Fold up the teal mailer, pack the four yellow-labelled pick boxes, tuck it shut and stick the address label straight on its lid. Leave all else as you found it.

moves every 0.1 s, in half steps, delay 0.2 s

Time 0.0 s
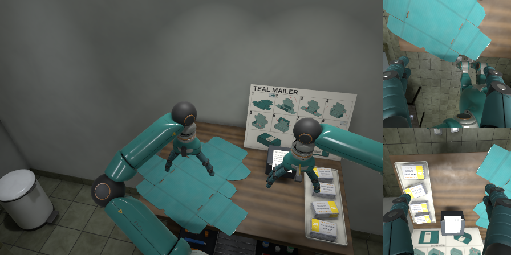C541 R569695397500600499403500525126t500425646i512574647m488574647e633653362 L486687412500600499597499476126t500575645i512426647m488426647e432663375

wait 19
R500496500e499504506 L500496500
R500486500e501512515 L500486498e500488498
R500474498e499510520 L500472498e500476498
R500462498e496498518 L500462500e501464496
R498450500502500500500e492490515 L500452500502500500500e503458497
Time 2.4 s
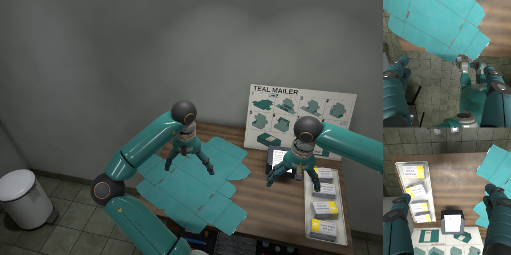C541 R569693397500600499403500525126t500425646i512574647m488574647e633654363 L486685412501600499597499476126t500575645i512426647m488426647e432662375

R500448500e489484512 L499448498e503456497
R500452498500500498500e490478508 L499450498e503456497
R500454500e491472504 L500452500e503454495
R500458500e494470501 L500458500e501458496
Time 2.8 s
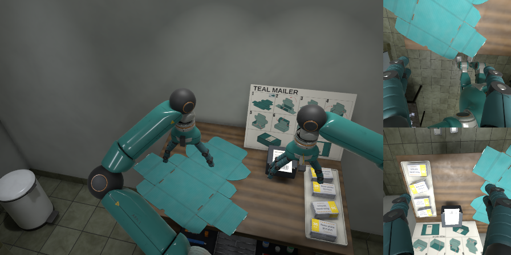C541 R569682397500600500403500525126t500425646i512574647m488574647e631653366 L486674412501600500597500476126t500575645i512426647m488426647e433653374

R500456500e494468501 L500456500e501458496
R500454500e494468499 L500454500e501456496
R499452498502500500500e492464498 L500452498e501454494
R499452498e493464496 L500452498502500499500e501454494
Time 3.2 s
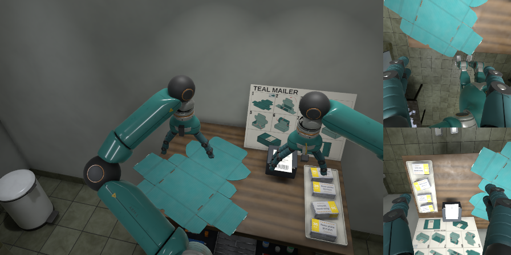C541 R569672397501600500403500525126t500425646i512574647m488574647e630646367 L486664412501600500597500476126t500575645i512426647m488426647e433643373

R500458500e493466494 L500458500e501460496
R500462500e491468494 L500462500500500500500e501460496
R500462500e492466492 L500462500e503460497
R500464500e492464490 L500464500e503462497
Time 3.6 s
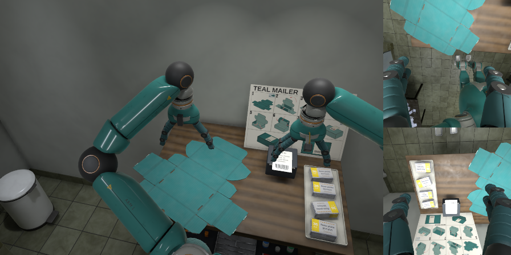C541 R569662396500600501403500525126t500425646i512574647m488574647e628638366 L486654411501600501597499476126t500575645i512426647m488426647e433633372

R500472502498500500500e494468488 L500470502e502468499
R501482504e495472487 L501480504498500500500e500470498
R503496505498500500500e498486491 L501496506e500480498
R501504504 L503506505498500501500
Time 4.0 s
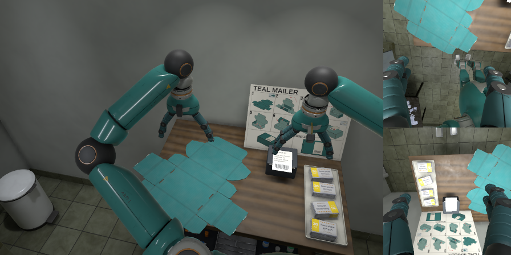C541 R569654397501600500403501525126t500425646i512574647m488574647e626630363 L486646412501600500597499476126t500575645i512426647m488426647e434624372

hold
hold
hold
hold
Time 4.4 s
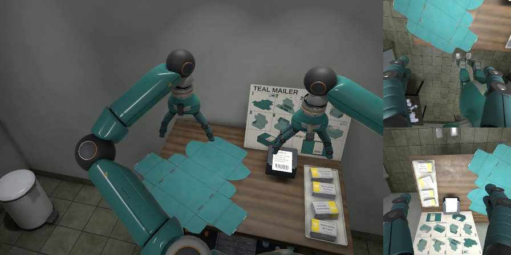C541 R569656398500600499403501525126t500425646i512574647m488574647e626630363 L487648413500600499597500476126t500575645i512426647m488426647e434623372

hold
B500502499
B499505498
B499508497
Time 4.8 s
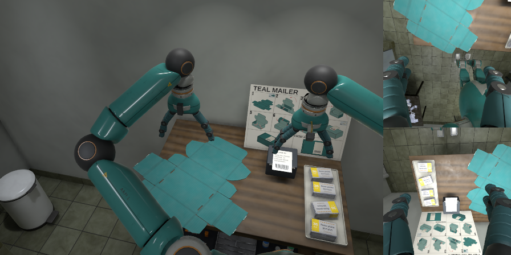C541 R569655397500600499403501525126t500425646i512574647m488574647e626630363 L487647412500600499597500476126t500575645i512426647m488426647e434623372

R496498499500500500500 B499510496
B499512494
R500500500 B498514493
B498516493
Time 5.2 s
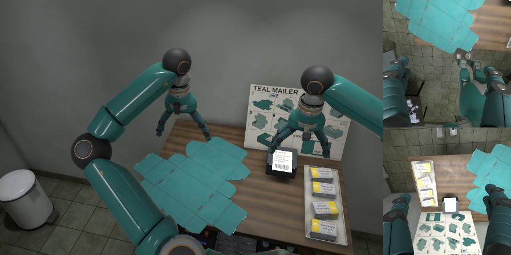C541 R566655397500600499403500526126t500425646i512574647m488574647e623629362 L484647414500600499597500475126t500575645i512426647m488426647e431623374

B498518492
B497520491
B497522490
B497524489
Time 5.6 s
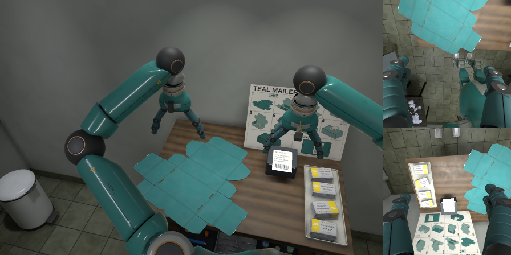C541 R561655398500600499404500529126t500425646i512574647m488574647e617630361 L479647416500600499596500473126t500575645i512426647m488426647e425623377

B497527488
B497528487
B497530486
B496531486
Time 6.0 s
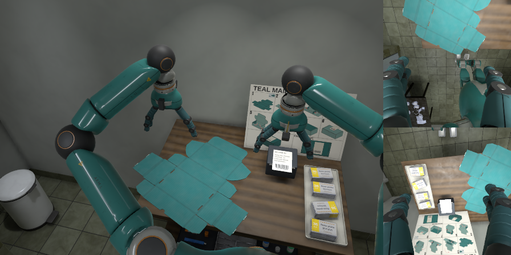C541 R554655398500600499405500532126t500425646i512574647m488574647e610630360 L473647419500600499595500470126t500575645i512426647m488426647e419623381

B496533485
B496534485
B496535484
B496536484
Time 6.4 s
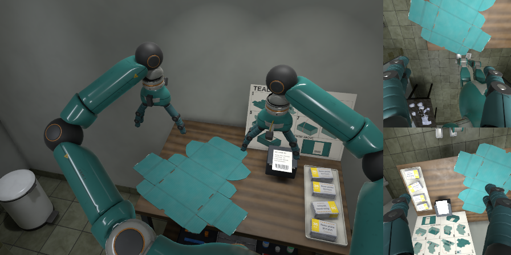C541 R545655399500600499407500536126t500425646i512574647m488574647e600630359 L465647424500600499594500465126t500575645i512426647m488426647e410623389

B496537483
B495538483
B495539482
B496539482
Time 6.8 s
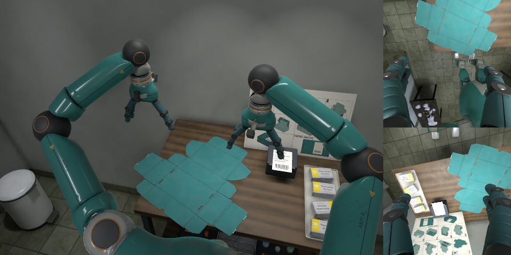C541 R535655401500600499409500540126t500425646i512574647m488574647e587630358 L456647430500600499592500461126t500575645i512426647m488426647e399623397

B496540482
B495540482
B495540482
B495540482
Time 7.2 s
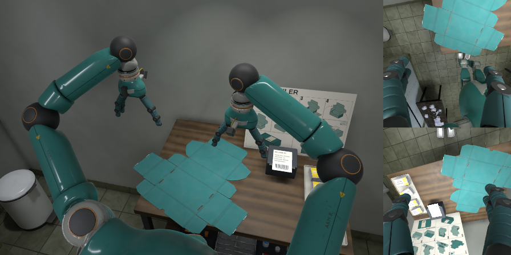C541 R523655404500600499411500545126t500425646i512574647m488574647e574629358 L446647437500600499590500456126t500575645i512426647m488426647e388623407

B496540482
B496540482
B496540482
B495539482
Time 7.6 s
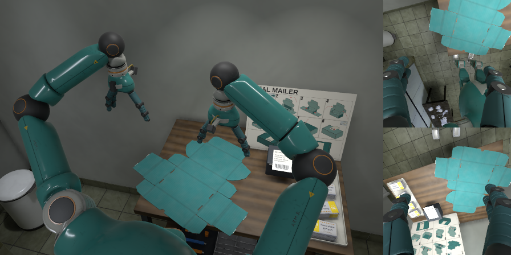C541 R512655407500600499413500550126t500425646i512574647m488574647e560629359 L437647444500600499587500451126t500575645i512426647m488426647e377623418

B495538482
B496537483
B496536484
B496536484
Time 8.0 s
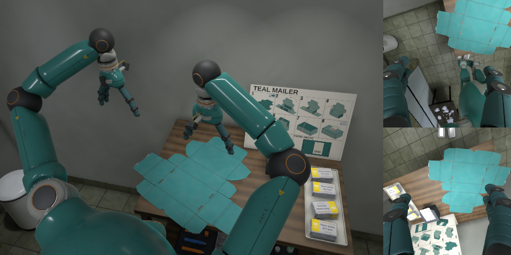C541 R501655411500600499416500555126t500425646i512574647m488574647e546629360 L428647452500600499584500446126t500575645i512426647m488426647e367623429

B496535484
B496533485
B496531486
B496530486
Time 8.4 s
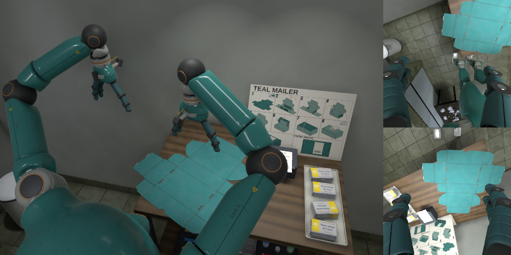C541 R492655415500600499419501559126t500425646i512574647m488574647e534629362 L421647459500600499582500442126t500575645i512426647m488426647e359623440

B497529487
B497527488
B497524489
B497522490
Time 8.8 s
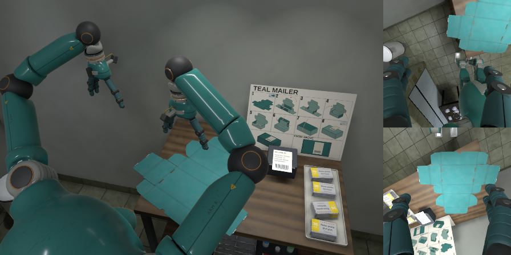C541 R483655419500600499422501562126t500425646i512574647m488574647e522629364 L414647467500600499579499439126t500575645i512426647m488426647e350623451

B497521491
B498519491
B498517492
B498514494
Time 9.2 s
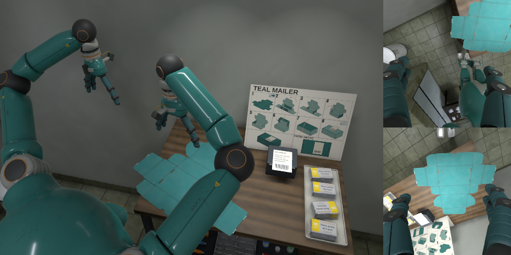C541 R478655422500600499424501565126t500425646i512574647m488574647e515629366 L410647471500600499577500436126t500575645i512426647m488426647e346623458

B499512495
L500498498 B499510495
B499508496
B499505498
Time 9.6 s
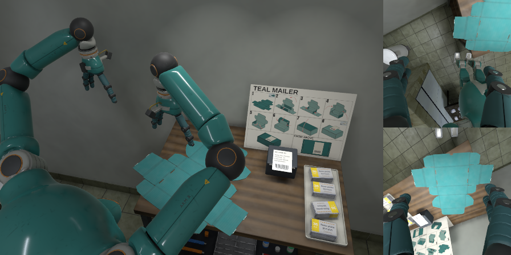C541 R475655424500600499425501566126t500425646i512574647m488574647e510629367 L408647474500600499576500435126t500575645i512426647m488426647e343623462

hold
hold
hold
hold
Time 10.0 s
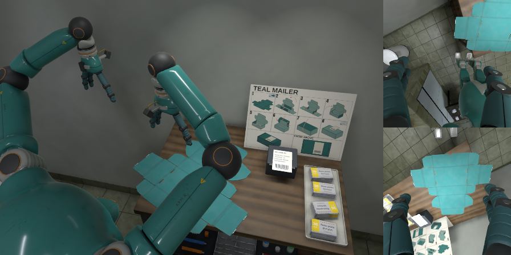C541 R474655424500600499425501566126t500425646i512574647m488574647e509629367 L407647475500600499576499435126t500575645i512426647m488426647e342623463

hold
R512536484501500502500t500503500i500497500m500497500e528502468 Lt500497500i500504500m500504500
R525572465503500503500t500512500i500489500m500489500e552502434 Lt500488500i500512500m500512500
R531588456505500505500i500488500m500488500e555502424 Lt500488500i500512500m500512500
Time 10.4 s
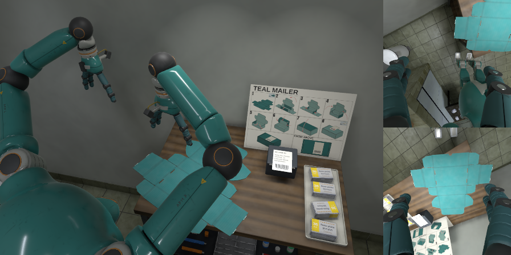C541 R474656424500600500425500566126t500425646i512574647m488574647e509629367 L407647475500600499576499435126t500575645i512426647m488426647e342623463

R528586457t500510499i500489499m500489499e550522434 Lt500490500i500511500m500511500
R528586459503500505500t500507499i500490499m500490499e546540443 Lt500493500i500511500m500511500
R530586460503498505500t500506500i500489500m500489500e545546441 Lt500494500i500511500m500511500
R530584458505498505500t500506500i500488500m500488500 Lt500494500i500511500m500511500
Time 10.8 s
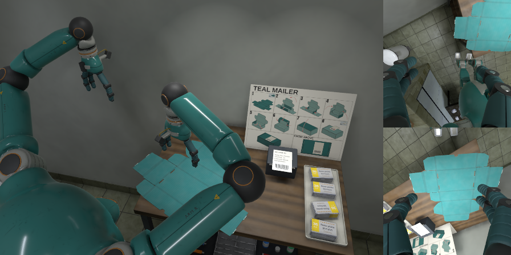C541 R480675415497600502425496566104t500438646i512559647m488559647e520631353 L407647475500600499576499435105t500562646i512440647m488440647e342623463

R528586457505500505500t500506500i500487497m500487497 Lt500494499i500511498m500511498
R528582459503500505500t500508500i500488493m500488493e530556443 Lt500493500i500511494m500511494
R528584459503500505500t500508500i500487487m500487487 Lt500492500i500512489m500512489
R528586459503500505500t500509499i500488487m500488487 Lt500491499i500513486m500513486
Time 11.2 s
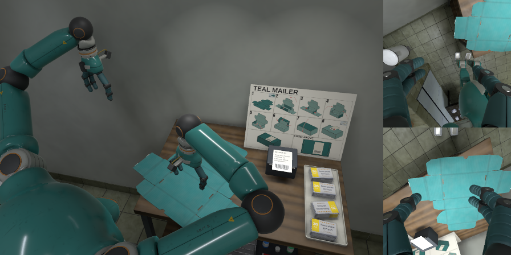C541 R486693406493600506425491565081t500446645i512544645m488544645e529642340 L407647475500600499576499435083t500554646i512455646m488455646e342623463

R530588460503500505500t500509495i500489491m500489491 Lt500491495i500511489m500511489
R530586460505498503500t500509491i500490496m500490496 Lt500491491i500510494m500510494
R527578461505498503500t500510488i500491499m500491499 Lt500491488i500509498m500509498
R516548475t500512489i500495500m500495500 Lt500488488i500510500m500510500
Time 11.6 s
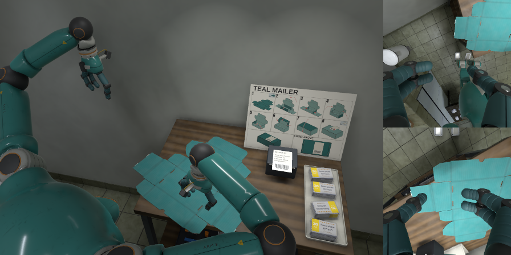C541 R493715396489599509425486565052t500459641i512528631m488528631e534655324 L407647475500600499576499435053t500541641i512472631m488472631e342623463

Rt500510493i500495500m500495500 Lt500490492i500505500m500505500
Rt500508496i500495500m500495500 Lt500492496i500505500m500505500
R500500502t500506499 Lt500494499
Rt500505500 Lt500495500
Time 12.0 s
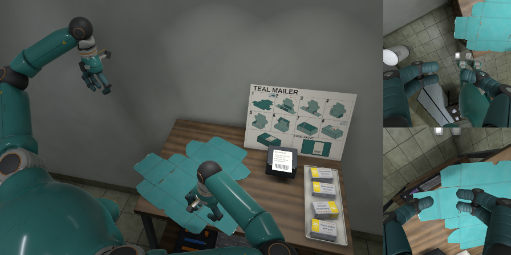C541 R495721393488599510425484564034t500471630i512521631m488521631e535658319 L407647475500600499576500435033t500530630i512480631m488480631e342623463

Rt500503500i500500499m500500499 Lt500493500
Rt500505498i500497498m500497498
Rt500505500i500499500m500499500 Lt500499500
Rt500503499i500497500m500497500 L502502499t500499499i500502499m500502499
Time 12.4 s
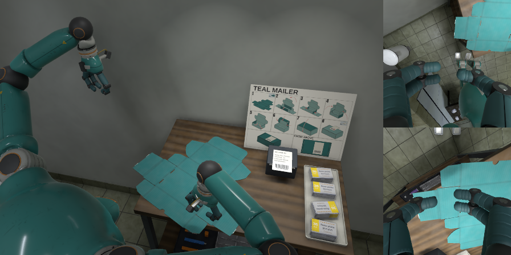C541 R495721393488599510425484564024t500477629i512518630m488518630e535658319 L407647475500600499576500435023t500521629i512482630m488482630e342623463

Rt500500501i500501501m500501501 L507506496497500497500t500501500i500501500m500501500
Rt500501501 L514514493493500494500t500497499i500502499m500502499
Rt500501501 L519520490492500492500t500498501i500499501m500499501
Rt500501500 L524524485490500491500
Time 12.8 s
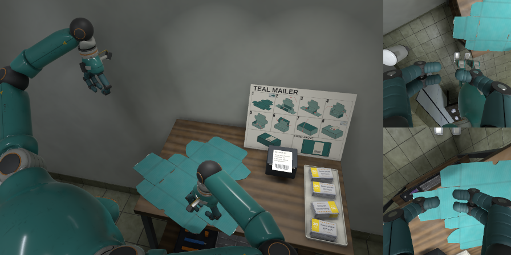C541 R495721393488599510425484564020t500480629i512517630m488517630e535658319 L409648474502600497576496435021t500521629i512483630m488483630e342623463

L532530479486500489500
L537534474483498486500i500499500m500499500
L540538468477496484500
L544538463473494483500
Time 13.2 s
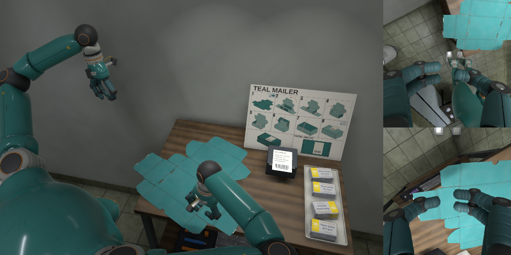C541 R495721393488599510425484564020t500481630i512518630m488518630e535658319 L415654470509599489575486435020t500519630i512482631m488482631e342625464

L547538457471492483500
L548538452468490480500
L551536450464486479500
L551532448459482480500
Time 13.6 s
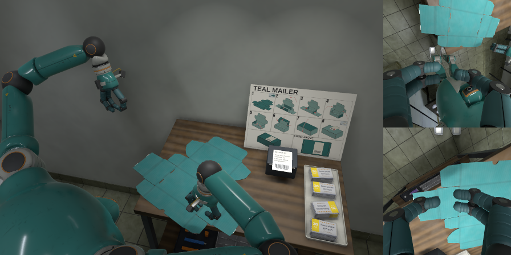C541 R495721393488599510425484564020t500481630i512518630m488518630e535658319 L425662461521593470575465444021t500519630i512482631m488482631e342629465

L551528446455478481500
L553524449451472482500
L552520454448468484500
L552518463445462487500
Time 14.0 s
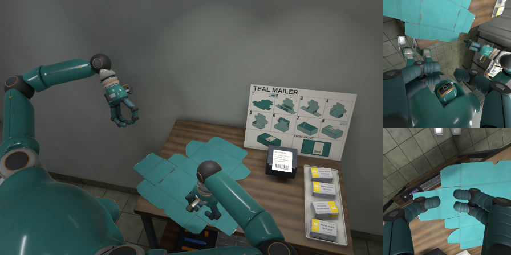C541 R495721393488599510425484564020t500481630i512518630m488518630e535658319 L437668449540576448575441471021t500519630i512482631m488482631e341635467

L550516472443456491500
L548516487442452495500
L545518500441448499500
L542522514438444502500
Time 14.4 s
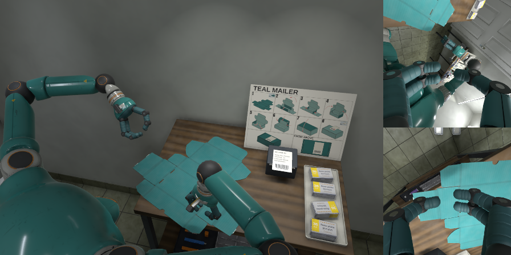C541 R495721393488599510425484564020t500481630i512518630m488518630e535658319 L448671442562548438571433520021t500519630i512482631m488482631e338641468

L536526529439442504500
L531530542442440509500
L529532554444438512500
L524536563445436514500
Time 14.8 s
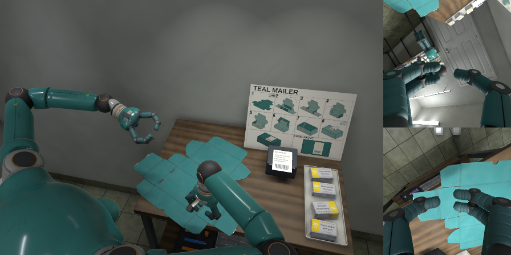C541 R495721393488599510425484564020t500481630i512518630m488518630e535658319 L458677448587523457548460578021t500519630i512482631m488482631e334649468

L519540570449436517500
L512538571453438518500
L505540567456440521500e509510504
L501542560459444525500e513508507
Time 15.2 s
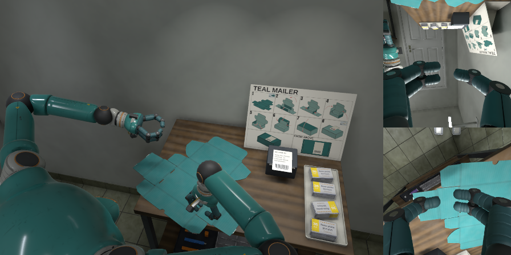C541 R495721393488599510425484564020t500481630i512518630m488518630e535658319 L463685464597524493507500600021t500519630i512482631m488482631e334653468

L495542548462450530500e519504508
L488540534464458533500e523500507
L481538518468464534500e521496507
L477542503469468536500e521496509
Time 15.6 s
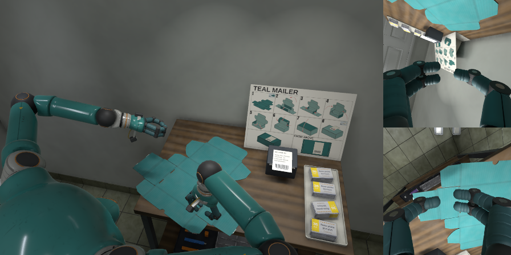C541 R495721393488599510425484564020t500481630i512518630m488518630e535658319 L462694474589543517471523593021t500519630i512482631m488482631e336654469

L472538487469474536500e525496508
Re500494500 L467534476471480538500e523494507
L462530469473486539500e523494505
L460524462475490537500e521494505
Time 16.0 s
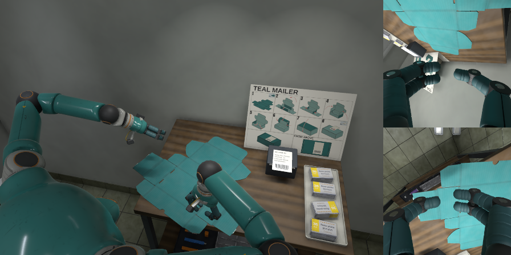C541 R495721393488599510425484564020t500481630i512518630m488518630e535658319 L455703474570569521445533577021t500519630i512482631m488482631e341654471

L459522458477492538500
L459516456479496536500
L459508458480500534500
L459504458481500530500
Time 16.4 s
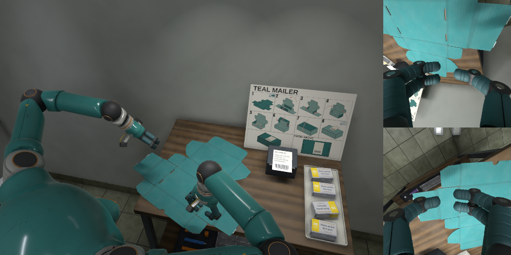C541 R495721393488599510425484564020t500481630i512518630m488518630e535657319 L446709465546588511431528566021t500519630i512482631m488482631e345652472

L462500460483502527500
L465498465486504525500
L470496470489504522500
L475496476490504518500
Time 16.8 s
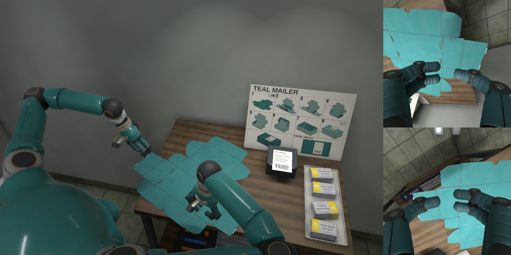C541 R495721393488599510425484564020t500481630i512518630m488518630e535657319 L436709454524597497426520564021t500519630i512482631m488482631e349650473

L480496481493502513500
L485496486496502509500
L490498491496502507500
hold
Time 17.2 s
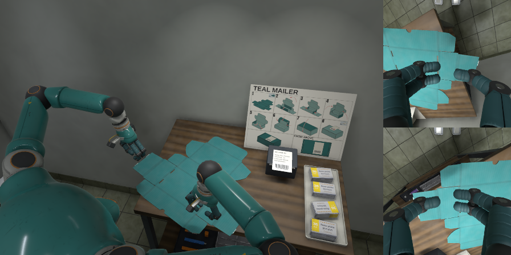C541 R495721393488599510425484564020t500481630i512518630m488518630e535657319 L431708449513599491425516564021t500519630i512482631m488482631e350649473

hold
R524514528 L525524526
R548526558 L551548555
R560534569 L562560568
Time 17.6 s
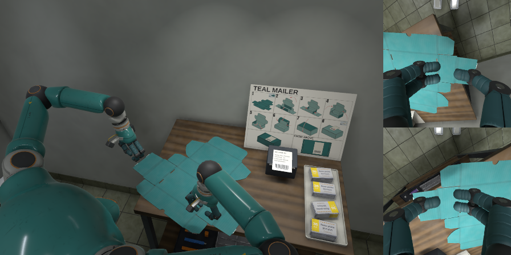C541 R496721393488599510425484564020t500481630i512518630m488518630e535657319 L431709450512599490425516565021t500519630i512482631m488482631e351650473

R560532569 L562558568
R556532566 L561556563502498499500
R556530566e488518553 L559556563
R558532569e485516556 L561556565
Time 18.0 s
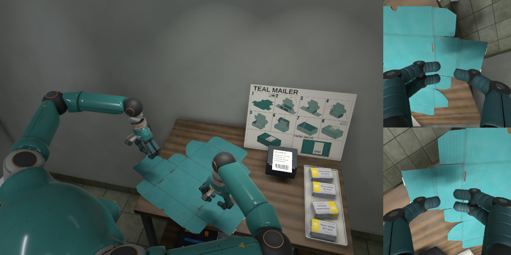C541 R510729410488599510425484564020t500481630i512518630m488518630e533664331 L445723465511599489425516564021t500519630i512482631m488482631e364660475

R556534568500502498500 L561558565
R551546561 L554566560
R544554551 L546570552
R529558533 L531566534
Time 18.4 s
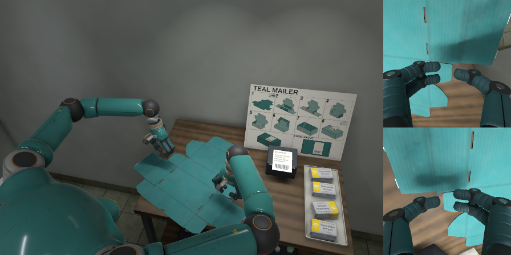C541 R522737425488599510425485565020t500481630i512518630m488518630e529669345 L458736479511599489425516564021t500519630i512482631m488482631e378668473

R516554520 L518556519
R506544510 L510544509
R500534502 L504534501
R498520501 L502518499
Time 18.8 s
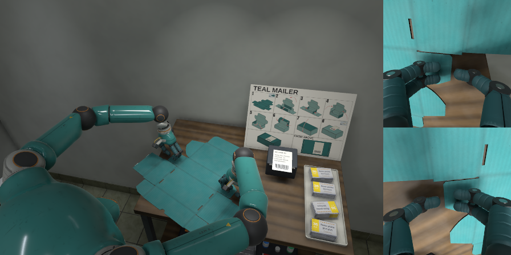C541 R526748430488599510425485565019t500481629i512518630m488518630e525676351 L462749484511599490425515564020t500519629i512482631m488482631e385676471

Rt500499502
Rt500499503 L501516496
Lt500502503
R496516501t500499504i500501501m500501501
R491514504t500498504 L506512491t500502504
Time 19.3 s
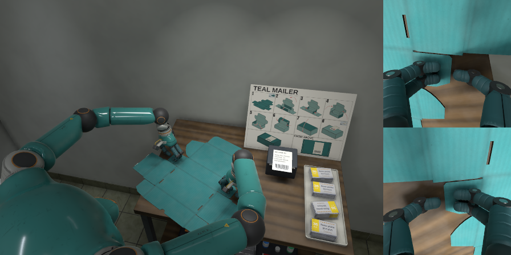C541 R526749430489599510425485565019t500482627i512518630m488518630e525676351 L462749484512599491425515564019t500518627i512482630m488482630e385676471

R486508509t500498505i500501502 L511508486i500500501
R481502510 L514502485t500502504
R486496507 L511496490
R491488504 L508488492t500502504e501486502
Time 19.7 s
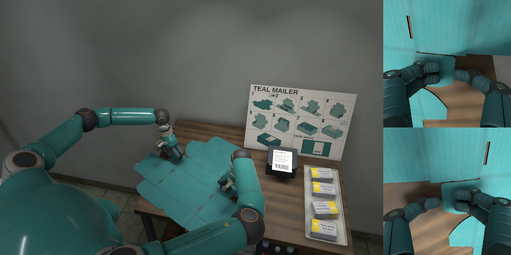C541 R525748431489599510425485565019t500481629i512518631m488518631e525676352 L464749483511599491425515564020t500519628i512482631m488482630e386676471

R491478504i500499499e502484499 L506478493
R488464507e501476502 L509464490
R482454514t500503499e498474508 L516454485t500497499
R470458524t500504498e492480519 L529458474t500495497
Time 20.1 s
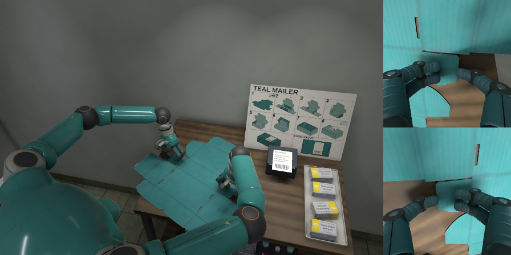C541 R523745431489599510425485565024t500478633i512518631m488518631e525675352 L465746482511599490425515564025t500523633i512482631m488482631e387674471

R459464536501500502500t500506496e485484527 L541462464t500493496
R444476547505498505500t500509495 L554476451495500495500t500490495
R436500553506498510500t500511495 L562500447492502492500t500488495
R444536549509500514500t500508499 L554536451488502489500t500492498
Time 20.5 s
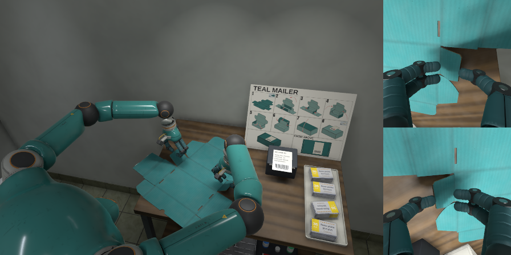C541 R518735436490599510426485565026t500474631i512518631m488518631e524669355 L470735478512599491424515564027t500526631i512482631m488482631e390669470

R456556537512500517500t500501502 L542556462485500486500t500499503
R471550526518500519500t500499502 L531550474484500480500t500501502
R480542516518500519500t500498502 L518542484485500478500t500502502
R490530506511500513500t500497503 L508530492489500485500t500503502
